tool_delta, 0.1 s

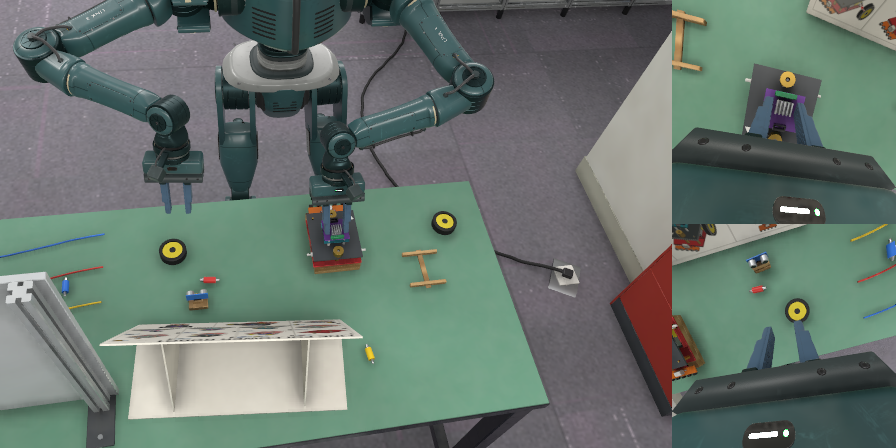R -227 1037 720, 2 95 -32, -100 -1 -7, 29. L 105 1097 729, 7 92 -39, -99 1 -17, 30. Base. Camera 1194, 8 83 56, 100 -9 0

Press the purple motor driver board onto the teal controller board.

R500500499 L500500499499501500501
